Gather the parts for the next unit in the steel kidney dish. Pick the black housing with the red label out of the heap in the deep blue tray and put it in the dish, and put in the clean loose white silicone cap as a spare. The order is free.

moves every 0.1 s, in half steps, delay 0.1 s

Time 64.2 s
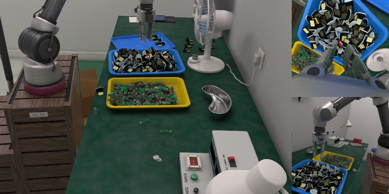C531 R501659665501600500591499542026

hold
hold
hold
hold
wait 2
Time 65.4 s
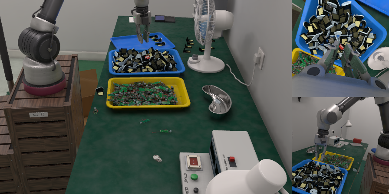C531 R497662665509599507595490531018

R480516498517528478500
R481518500514526477500
R484518501514526477500
R489514502513522480500
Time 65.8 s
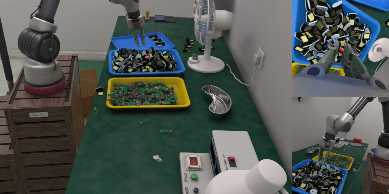C531 R494667666525596515596473510018

R488512503509516485500
R489512502507514489500
R489512502507512489500
R496518500507512489500
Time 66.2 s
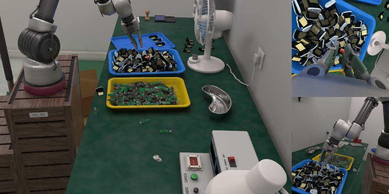C531 R492670666537591516593463497018

R501522502507512489500
R504516502506508491500
hold
hold
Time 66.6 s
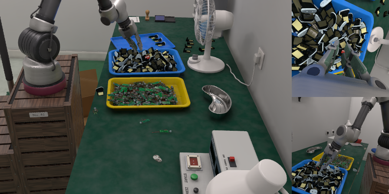C531 R492674667545588517589457489018

R500494500500500500500
hold
hold
hold
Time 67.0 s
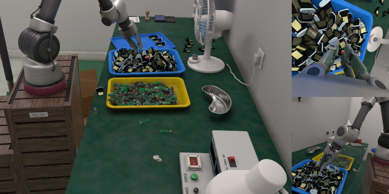C531 R492673667545588517589457489018

hold
hold
hold
R498498501
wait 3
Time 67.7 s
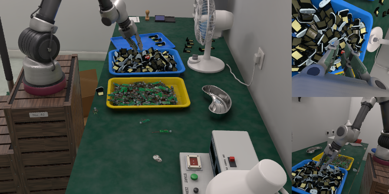C531 R492674667545588517589457489018

R502510492500498500497
R506524487501496497500
R509532485
R510528489
R509520495500498500500
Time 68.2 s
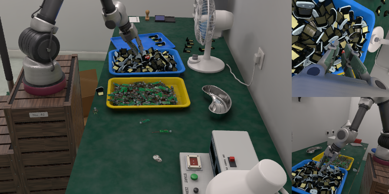C531 R494679665546587518589456490015

R507516500
hold
hold
R499496498
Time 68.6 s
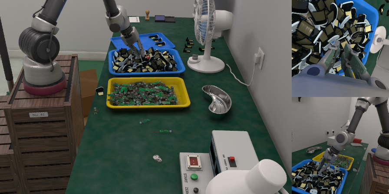C531 R495682665545587518589456491015

R499498498500500500485
hold
hold
hold
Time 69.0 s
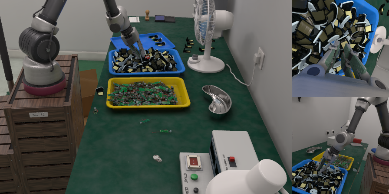C531 R495682665545587518589456491015

hold
hold
hold
hold
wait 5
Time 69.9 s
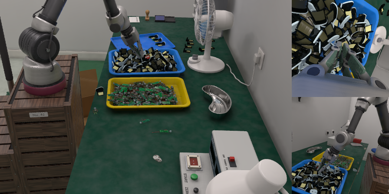C531 R495682665545587518589456491005

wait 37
R497492499
R498476501
R498456501
R498436501
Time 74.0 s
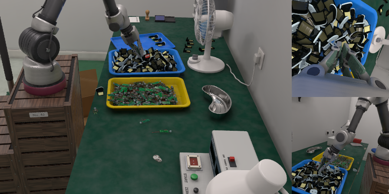C531 R495678665545587518589456491005

R500424500
R500430500
R499448498
R499472498
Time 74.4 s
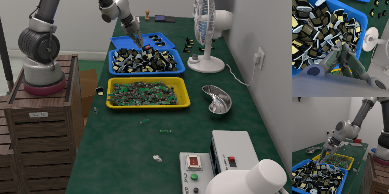C531 R495665665545588518589456491005

hold
hold
hold
R514488484
R533482466500502500500
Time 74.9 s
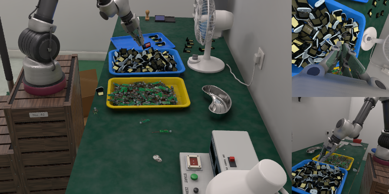C531 R496664665545587518589456491005

R555478445499506503500
R570482434499510506500
R579486426496516509500
R579494423495520510500
